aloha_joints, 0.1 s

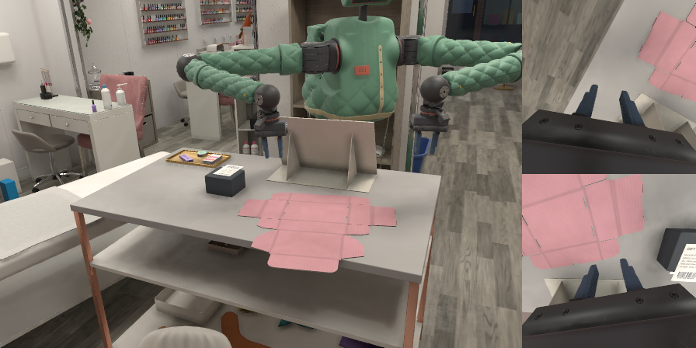R joints 89 97 -97 126 87 -79 56, 504 -562 177, 3 7 -100, -45 -89 -8, 40. L joints 90 23 -96 104 90 -82 61, 702 -82 193, -3 -5 -100, -34 -94 6, 40. Torso joints 727. Base. Camera 1911 -952 671, -91 22 -36, 25 97 -4
[1.574, 0.398, -1.669, 1.809, 1.578, -1.423, 1.058, 0.37, 1.546, 1.696, -1.690, 2.206, 1.525, -1.386, 0.983, 0.36, 0.727, 0.000, 0.000, 0.000]

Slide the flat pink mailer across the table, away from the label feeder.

[1.539, 0.305, -1.685, 1.726, 1.551, -1.394, 1.027, 0.37, 1.503, 1.695, -1.725, 2.196, 1.481, -1.312, 0.984, 0.36, 0.728, 0.000, 0.000, 0.000]
